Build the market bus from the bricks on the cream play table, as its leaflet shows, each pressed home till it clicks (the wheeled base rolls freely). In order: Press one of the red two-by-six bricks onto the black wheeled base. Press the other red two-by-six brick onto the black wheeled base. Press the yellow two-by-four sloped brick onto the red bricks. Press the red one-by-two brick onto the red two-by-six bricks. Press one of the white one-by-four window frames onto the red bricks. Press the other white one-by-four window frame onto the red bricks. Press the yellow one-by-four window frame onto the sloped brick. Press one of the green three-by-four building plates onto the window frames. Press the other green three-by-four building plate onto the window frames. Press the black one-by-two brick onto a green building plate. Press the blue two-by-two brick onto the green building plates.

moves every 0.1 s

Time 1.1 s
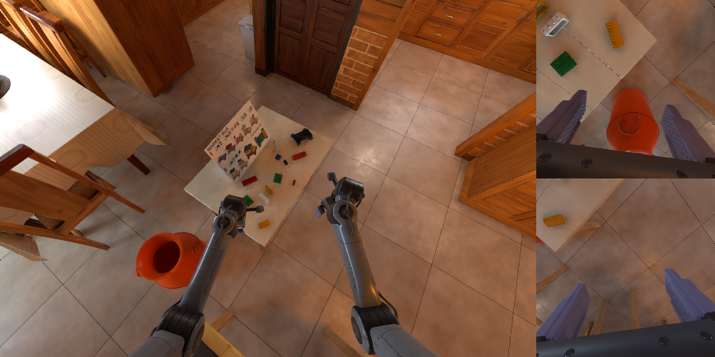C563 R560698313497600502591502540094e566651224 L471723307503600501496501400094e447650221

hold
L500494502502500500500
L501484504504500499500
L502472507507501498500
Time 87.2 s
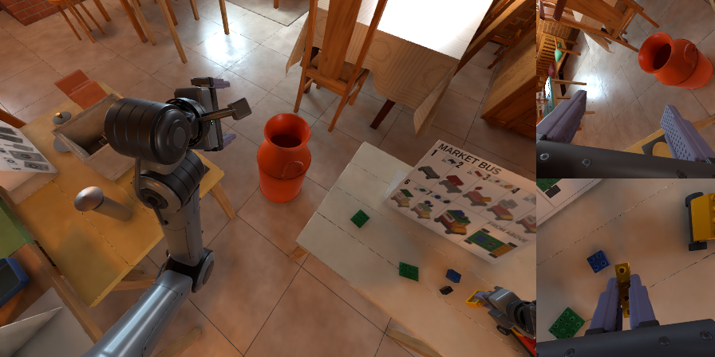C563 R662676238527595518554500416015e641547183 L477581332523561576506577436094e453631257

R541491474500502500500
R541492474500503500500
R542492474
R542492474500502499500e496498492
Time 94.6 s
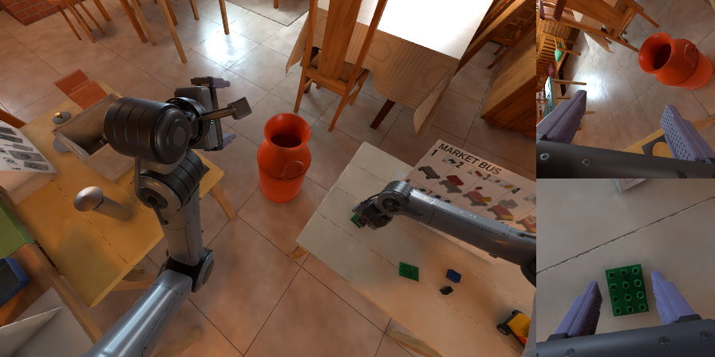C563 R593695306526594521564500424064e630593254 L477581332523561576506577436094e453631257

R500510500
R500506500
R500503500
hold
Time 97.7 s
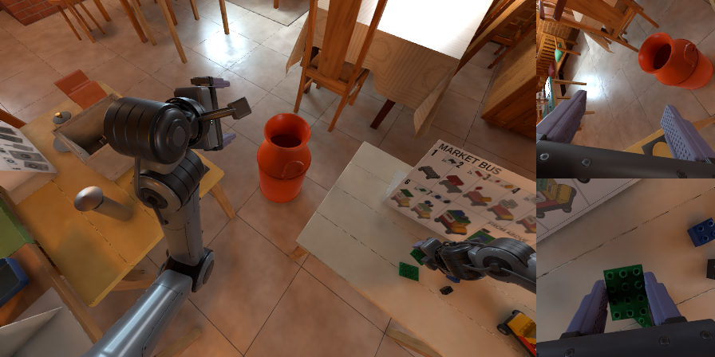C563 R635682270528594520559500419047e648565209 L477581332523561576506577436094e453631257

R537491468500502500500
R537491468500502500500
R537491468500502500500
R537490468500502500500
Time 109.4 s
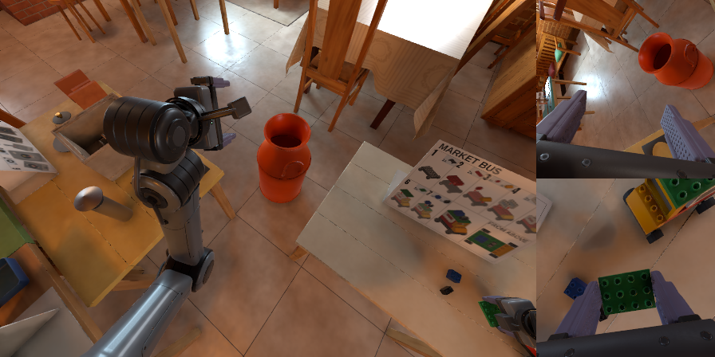C563 R668677229532595504514500401063e642548183 L477581332523561576506577436094e453631257

R524491481500518500500
R524491482500518499500
R523490482500518500500
R523490482499517500500
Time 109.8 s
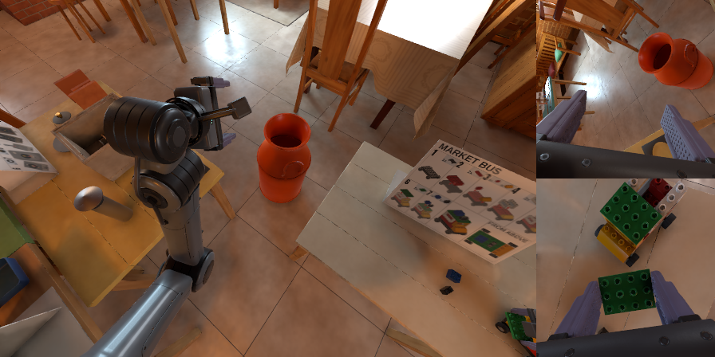C563 R680672220532595495482500402063e641547181 L477581332523561576506577436094e453631257

R524491482499517500500
R523491482500518500500
R523490482500518500500
R523490482500518500500e501505499
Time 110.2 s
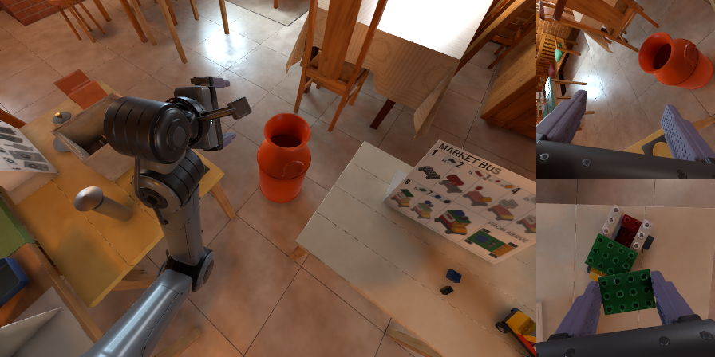C563 R691668211529595486456500410063e641547181 L477581332523561576506577436094e453631257

R523491483500518500500
R524491481500518499500
R525491481499517499500
R523494483499517500500
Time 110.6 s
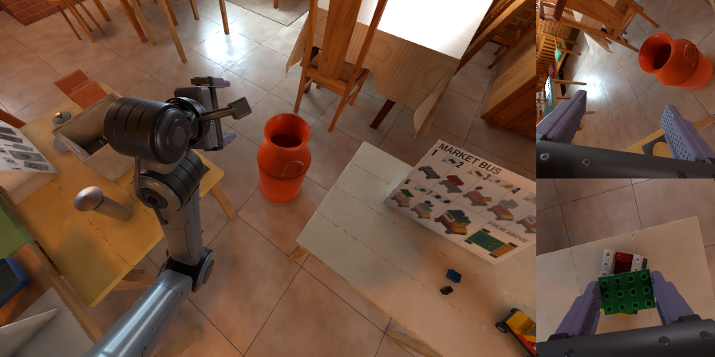C563 R702664203525594478433500426063e642549183 L477581332523561576506577436094e453631257

R519498485500518500500
R511505490500517500500
R504512496500515500500
R501517499500511500500
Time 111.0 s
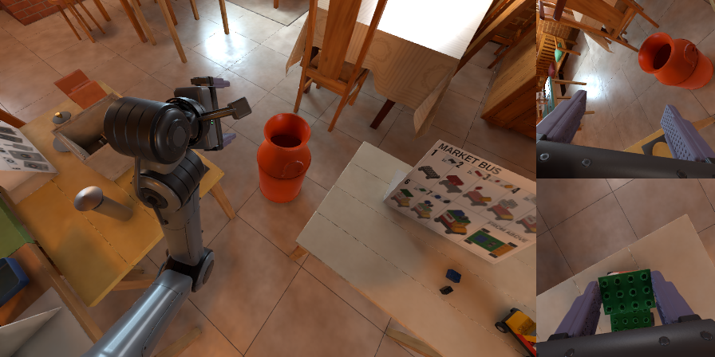C563 R707665199518595473417500444063e644555188 L477581332523561576506577436094e453631257

R500518499500507500500
R500512500
R500505500
hold
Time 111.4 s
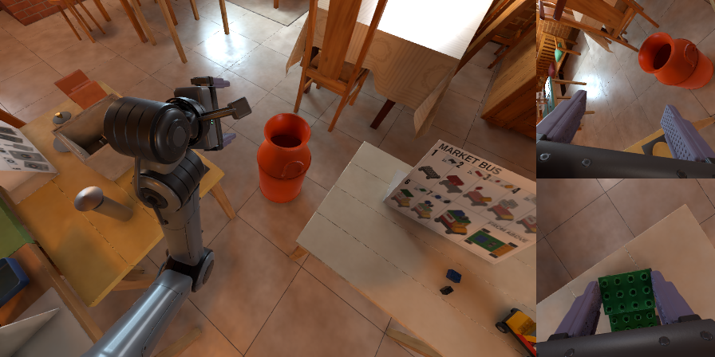C563 R707672198516595471413500451063e646558192 L477581332523561576506577436094e453631257

hold
R500500500
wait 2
R499501502
R498502505
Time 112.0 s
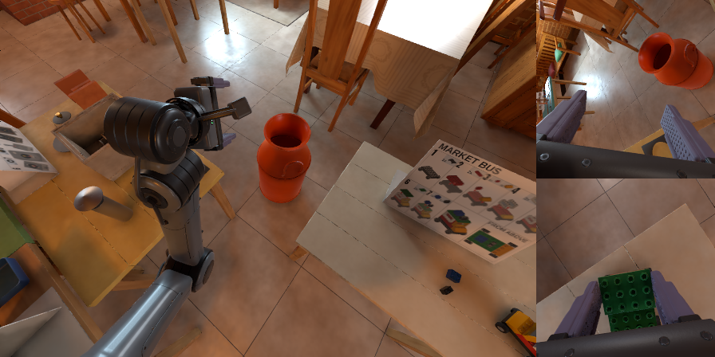C563 R707672199516595471413500451063e646558192 L477581332523561576506577436094e453631257

R498504504
R499506502
R500505501
R500504501
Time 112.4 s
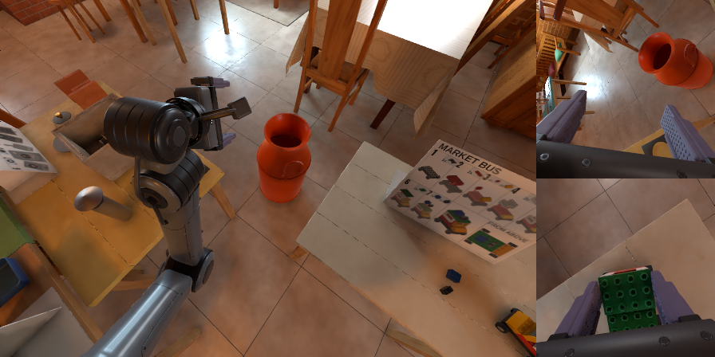C563 R707674200516595471413500451063e646559193 L477581332523561576506577436094e453631257

R501503501
R501502501500501500500
R499501500
R498502500
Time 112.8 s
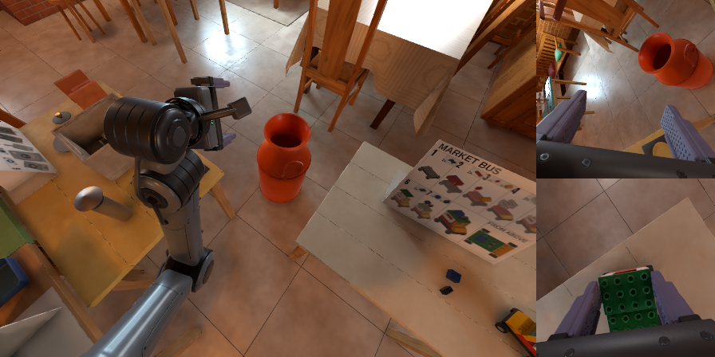C563 R707675200516594471412500452063e646560194 L477581332523561576506577436094e453631257

R497505500
R497508500
R495511501
R494511502
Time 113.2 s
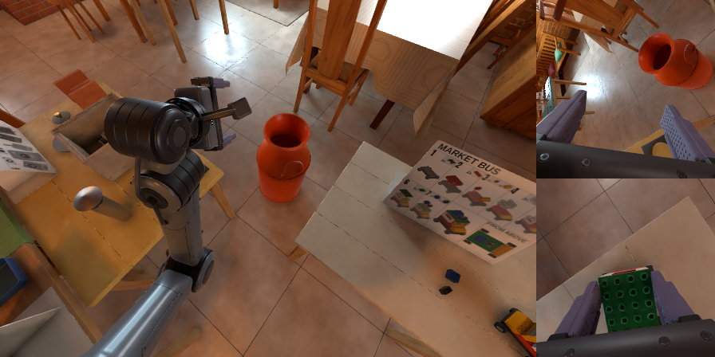C563 R706676200516594471412500452063e646560194 L477581332523561576506577436094e453631257

R494510501
hold
hold
R497505500
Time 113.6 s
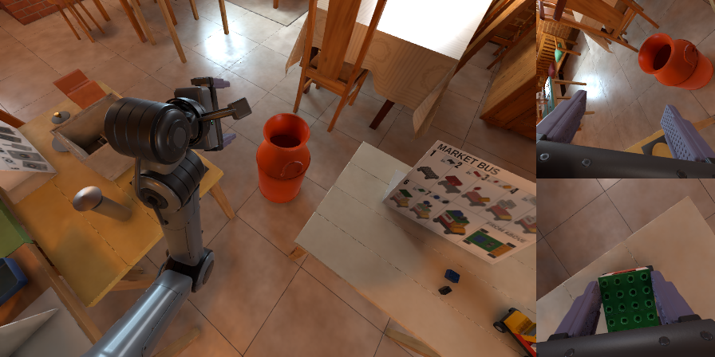C563 R706676200516594471412500452063e646560194 L477581332523561576506577436094e453631257

R500501500500499500511
hold
R501500499
hold
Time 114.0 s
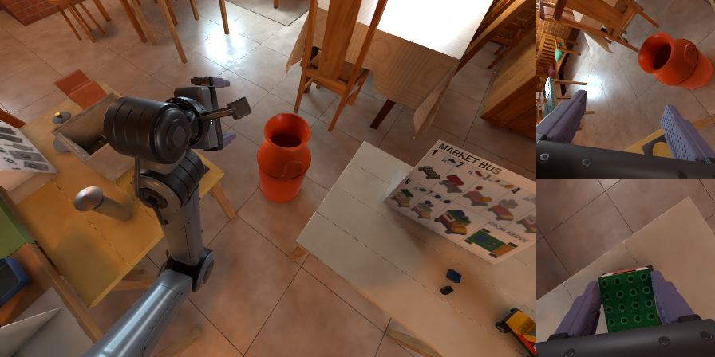C563 R707675200516594471412501452068e646560194 L477581332523561576506577436094e453631257

hold
R499501500
Re500504497
hold
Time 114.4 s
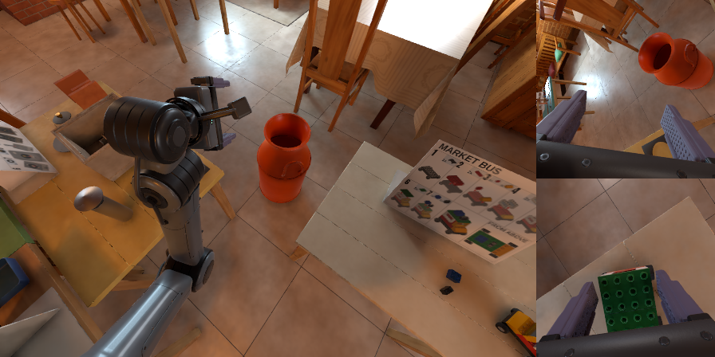C563 R707676200516594471413500451074e646561194 L477581332523561576506577436094e453631257

hold
hold
hold
R500489500500498500500
R500479501500494500500
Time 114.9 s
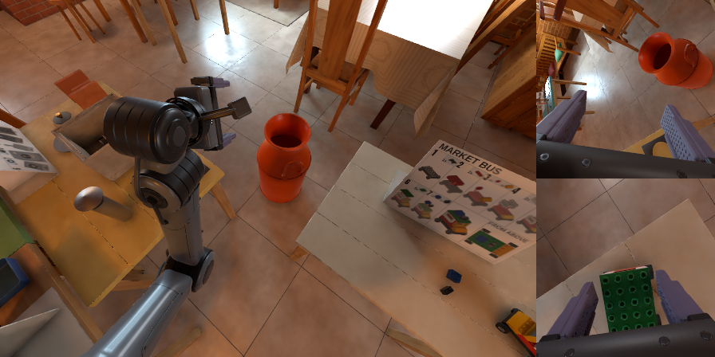C563 R707672200517594472414500449074e646560192 L477581332523561576506577436094e453631257

R499480502500490500500
R495486505500486500460
R486494511500483500460
R479501517500482501460
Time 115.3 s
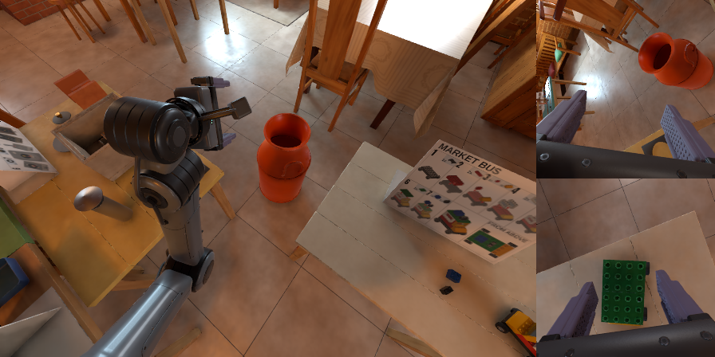C563 R702667204523594476428500431072e643553186 L477581332523561576506577436094e453631257

R475506521500482501500
R474508522500482500468
R473509521500482500500
R474509520500482500500
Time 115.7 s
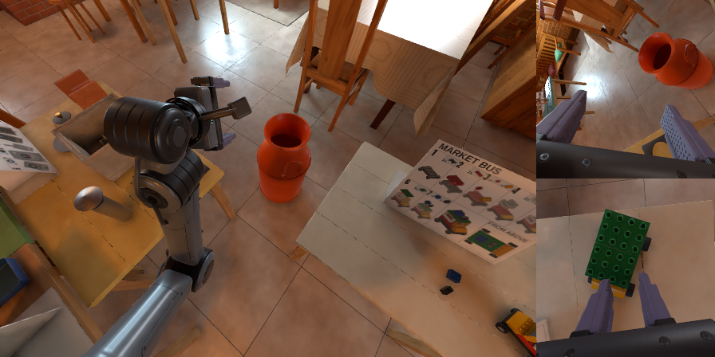C563 R692670212528594482447500415034e642550184 L477581332523561576506577436094e453631257

R475509521500482500500
R474509521500482500500e500501499
R474510521501482500500
R474510521501482500500
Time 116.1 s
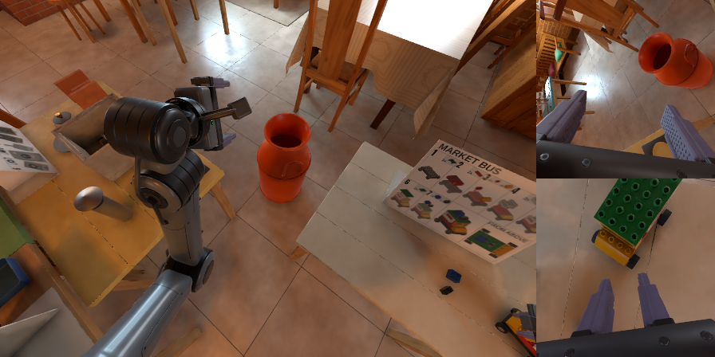C563 R679675223533594492476500403032e642550184 L477581332523561576506577436094e453631257

R474509520500482500500
R474508521500482500500
R474509521500482500500
R474510521500482500500
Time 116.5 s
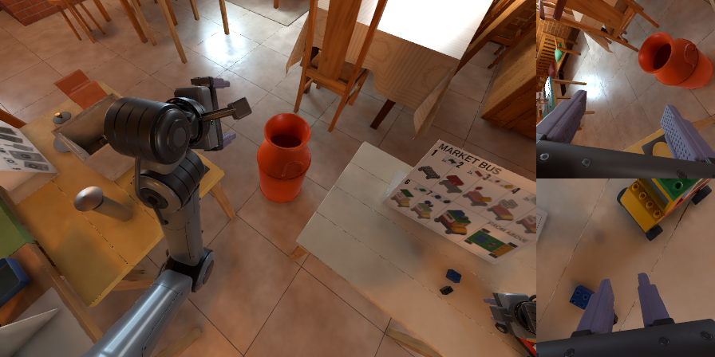C563 R667679232534594501504500400032e643551187 L477581332523561576506577436094e453631257

R472510522500483500500
R471510523500484501500
R475511520500483501500e503509508
R481512515500483500500
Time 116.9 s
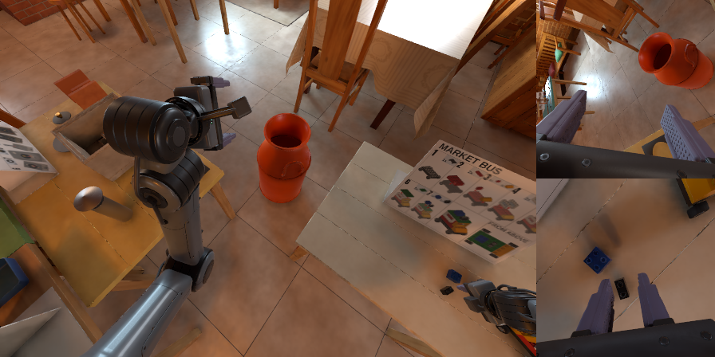C563 R656683241532594510530500405032e645554192 L477580332523561576506577436094e453630257

R490512508500487500500
R497512503500492500500
R500509501501496500500
R500504500
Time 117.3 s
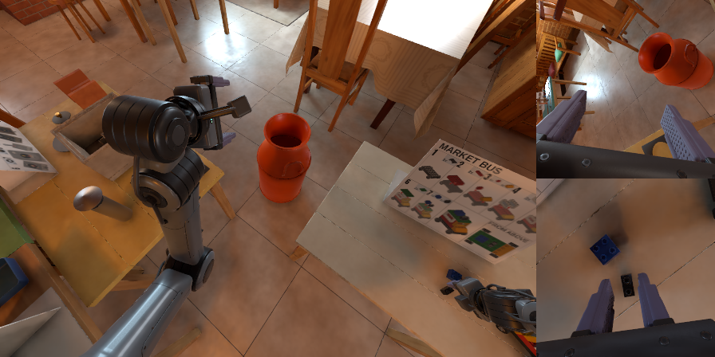C563 R654688243531594514540500408032e646556196 L477580332523561576506577436094e453630258

R500501499500500500500
hold
hold
R500510500
R500519499
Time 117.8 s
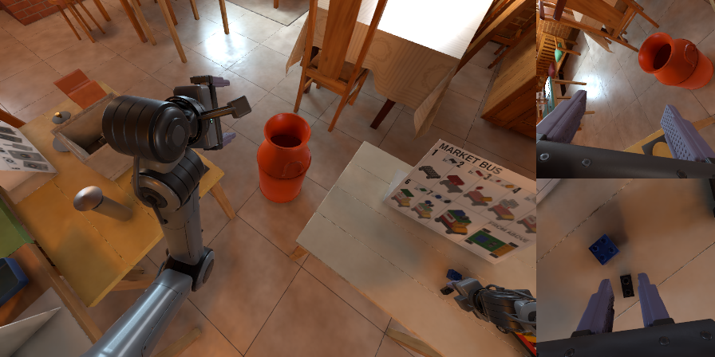C563 R654690242531594514540500408032e646557197 L477580332523561576506577436094e453630258

R499518500
R500512500500500500468
R500507500
hold
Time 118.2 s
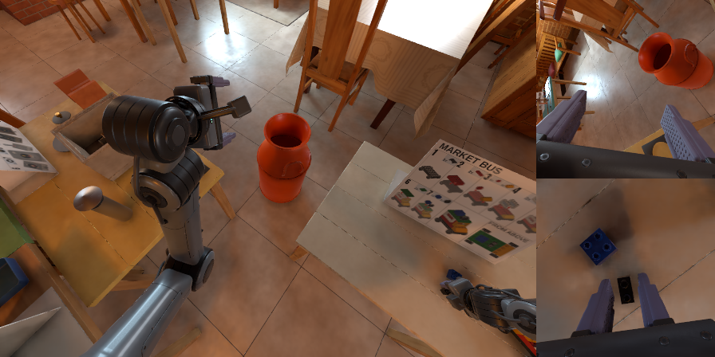C563 R654696242531594514540500408027e647561201 L477580332523561576506577436094e453630258

R500501500
hold
hold
R503491498
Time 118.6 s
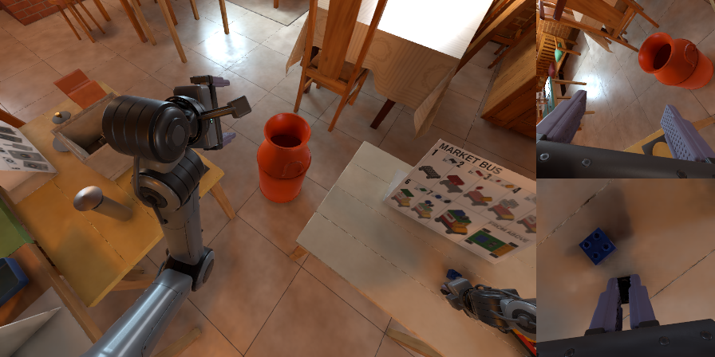C563 R654696242531594513540500408015e647561202 L477580332523561576506577436094e453630258

R507481496500499500500
R518477489
R528477482500499500500e493479474
R533477479500498500500e491478472
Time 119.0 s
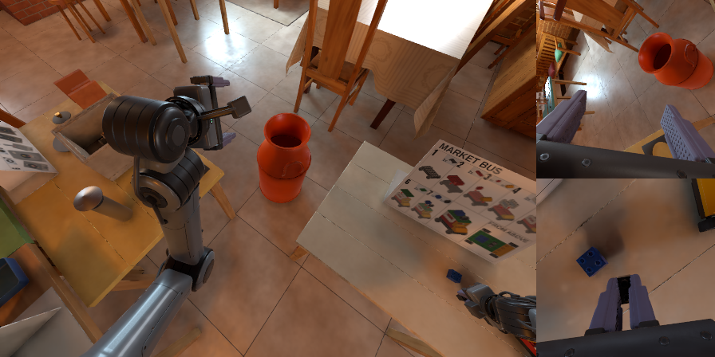C563 R661687238531594514541500409015e645554192 L477580332523561576506577436094e453631257

R534478478500498500500
R535478477500498500500
R535478478500498500500
R536478478500498500500
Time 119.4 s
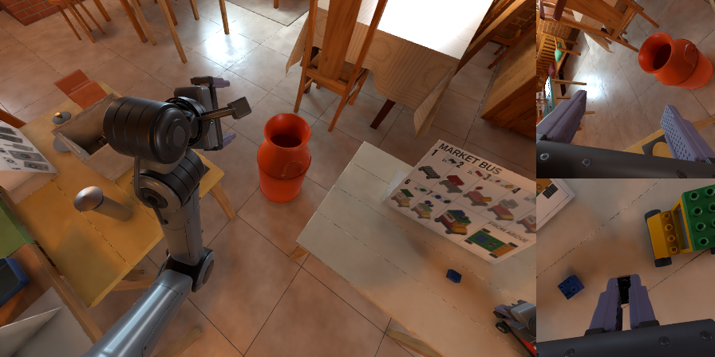C563 R677677228530594515544500410015e641545184 L477581332523561576506577436094e453631257

R536477478
R535477477500499500500e492489488
R535479477500498500500
R533483479500498500500
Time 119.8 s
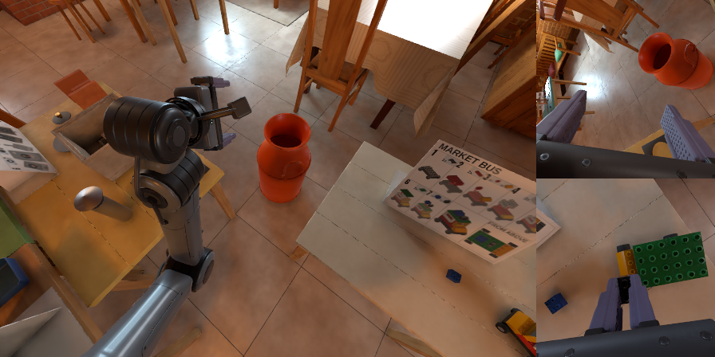C563 R693667218529594516547500412015e638540179 L477581332523561576506577436094e453631257

R529489482500498500500
R517502489
R504513497
R499512501500500499500
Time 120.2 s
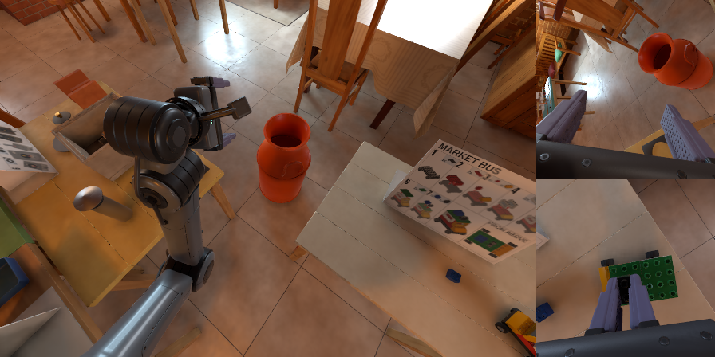C563 R701667213529594516548500412015e639541180 L477581332523561576506577436094e453631257

R500505501
hold
hold
hold
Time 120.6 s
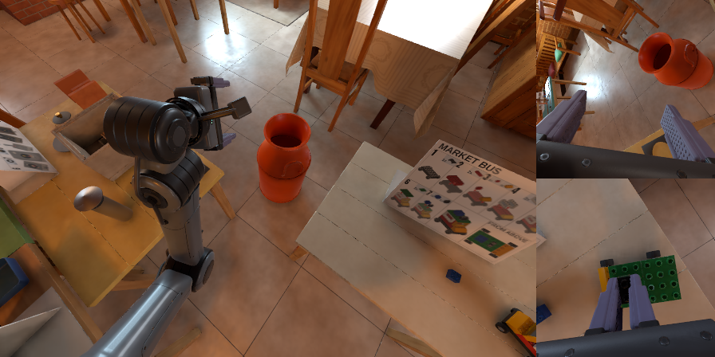C563 R701668213530594516548500412015e639542181 L477581332523561576506577436094e453631257

hold
R500504499
R500507499500500501500
R500507500
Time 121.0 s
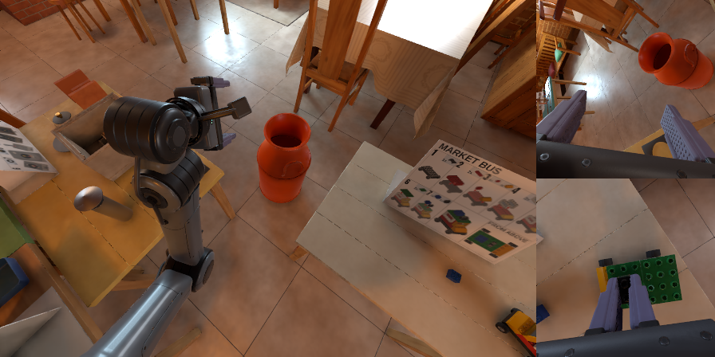C563 R701670213529594516548500412015e640543181 L477581332523561576506577436094e453631257

R500505500
R499503499
R498502499
R500501500
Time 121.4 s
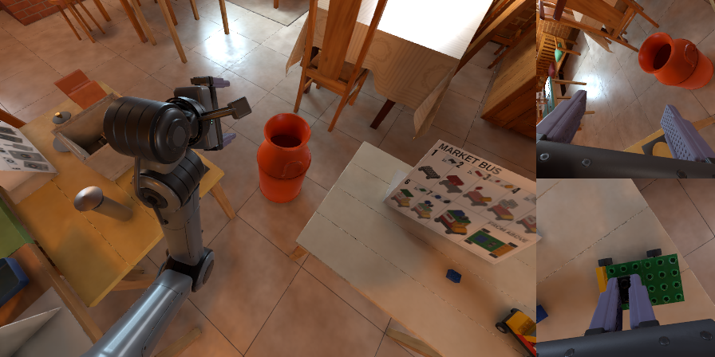C563 R701671212529594516548500412015e640544181 L477581332523561576506577436094e453631257

R501502501
R499504501
R498506501
R497506500
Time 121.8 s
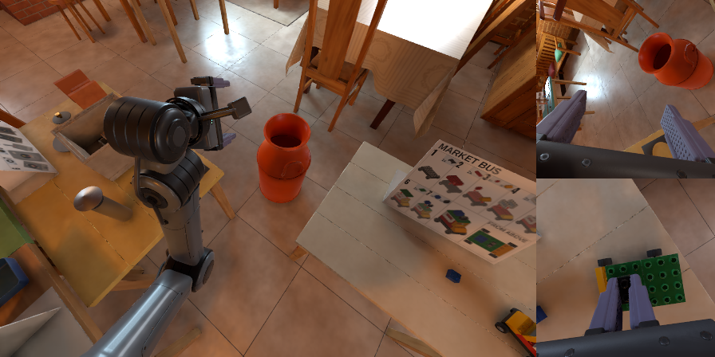C563 R701672213529594516548500412015e640545182 L477581332523561576506577436094e453631257

hold
hold
R499502500499500501511
R500501500
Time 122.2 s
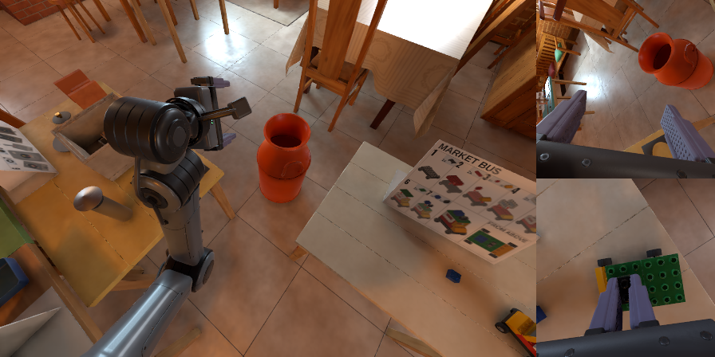C563 R701672213529594516548500412015e640545182 L477581332523561576506577436094e453631257

R500500500
hold
R500500500500500500500
hold
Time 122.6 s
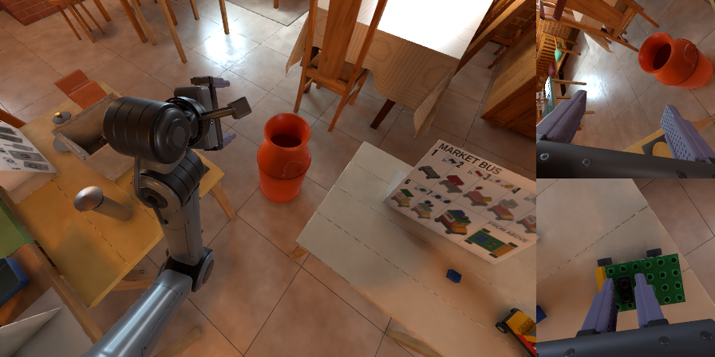C563 R701672213529594516548500412026e640545182 L477581332523561576506577436094e453631257

hold
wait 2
R500489500500499500500
R499479501500498500522e493487491
R494478507500495500500
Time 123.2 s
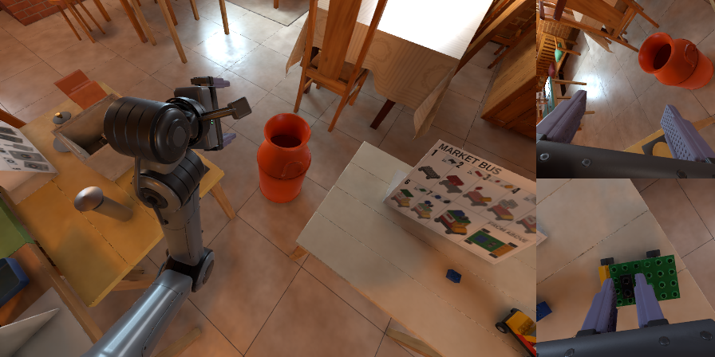C563 R700666213529594516550500414026e639542180 L477581332523561576506577436094e453631257

R486485517500492500500
R477499526500491500500
R472512532501492500500
R470518535501492500500
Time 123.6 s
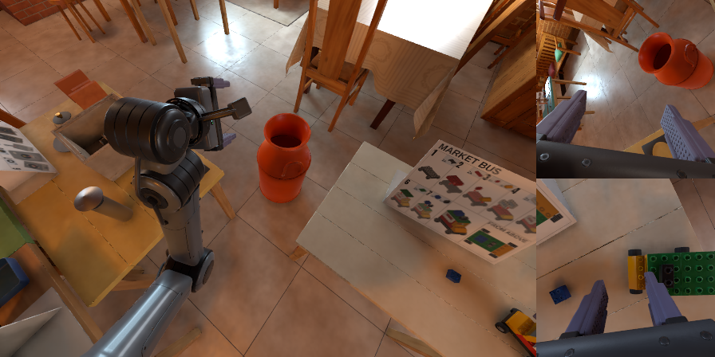C563 R691666223527594520560500420048e638539181 L477581332523561576506577436094e453631257

R470519534500492500500
R470519534500492500500e508514512
R471519534500491500500e508516512
R470519534500491500500
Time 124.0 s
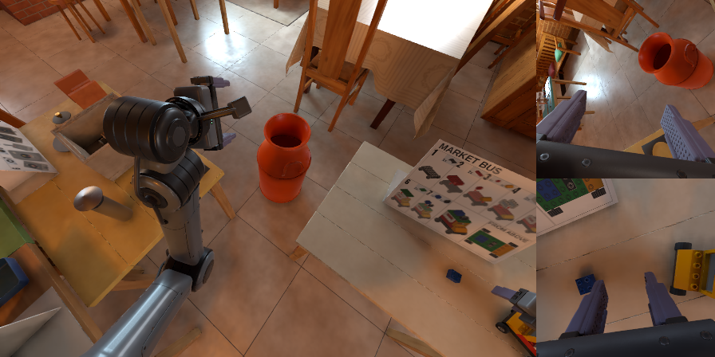C563 R676676240524594524571500430048e642545187 L477580332523561576506577436094e453630257

R471518534500492500500
R472519531501493500500
R476519526501494500500
R485518516500495500500
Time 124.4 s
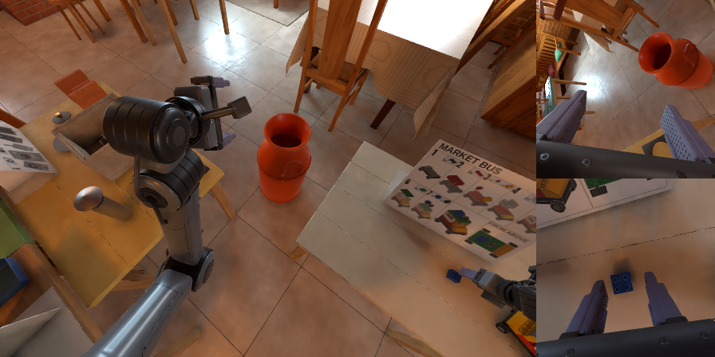C563 R665684253521594527578500438048e645552195 L477580332523561576506577436094e453630257

R494517507500496500500
R499511502500497500500
R500505500
R500501500
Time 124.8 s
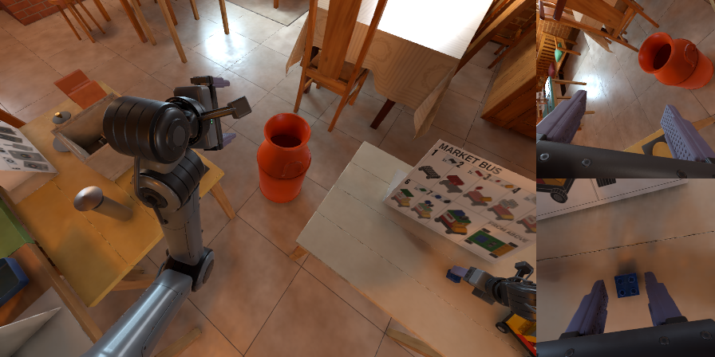C563 R664688254520594527580500440048e647556199 L477580332523561576506577436094e453630257

hold
hold
hold
R500509500
R500518500500501500500
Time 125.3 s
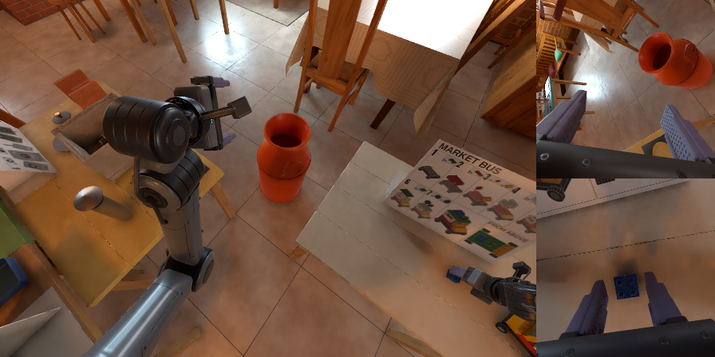C563 R664691254520594527580500440048e647557200 L477580332523561576506577436094e453630257

R499518500
R500513500500500500460
R500508500500500500460
R500504500500500500460
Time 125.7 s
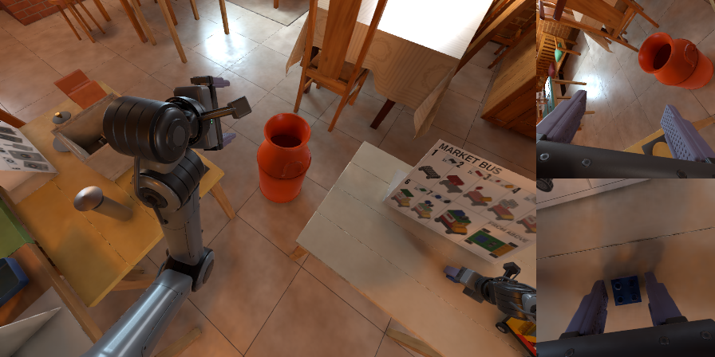C563 R664696254520594527580500440048e647561204 L477580332523561576506577436094e453630257

hold
hold
R500500500500500499462
hold
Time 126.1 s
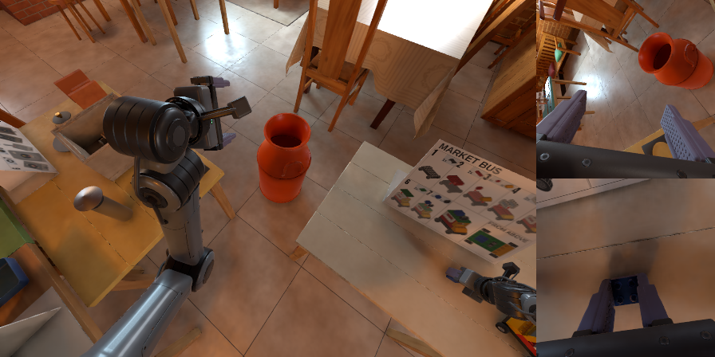C563 R664696254521594527580500440031e647561204 L477580332523561576506577436094e453630257

R500500500500500500500
hold
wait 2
R503490497500502500500
R506479492500504500500
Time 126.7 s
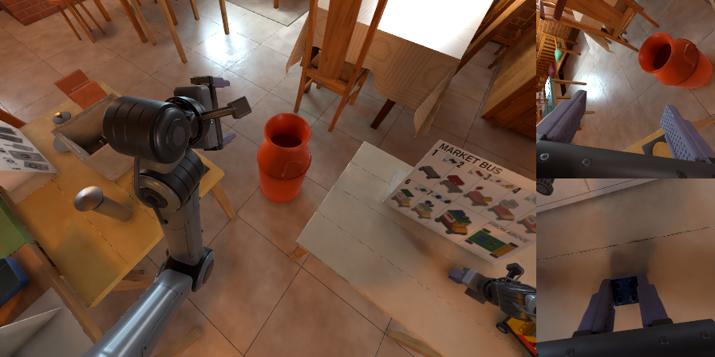C563 R665693253521594527579500438031e647560203 L477580332523561576506577436094e453631257

R515475482500505500500e495479476
R523475473500505500500
R526475468500506501500
R527475466500506500500
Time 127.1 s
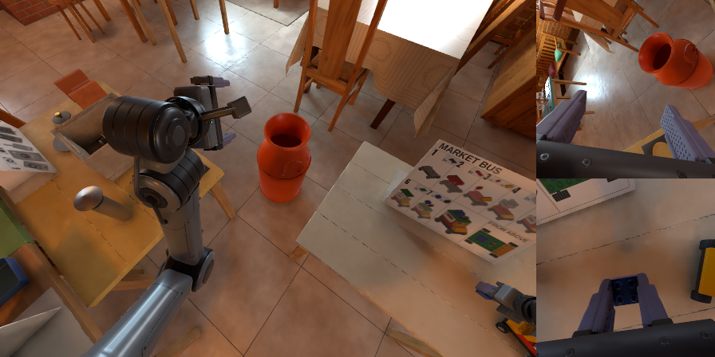C563 R675682241523594525573500432031e645550193 L477580332523561576506577436094e453630257

R528475466500506500500
R528475466500507500500
R528475466500507500500e490483482
R528475466500507500500e490485482
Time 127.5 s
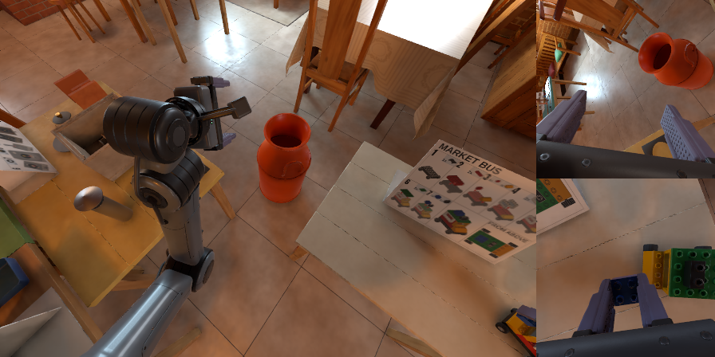C563 R688671226526594522565500424031e640541185 L477581332523561576506577436094e453631257

R528476466500507500500e490486486
R528476466500506500500e491488488
R528476466500506500500
R527480467500507500500
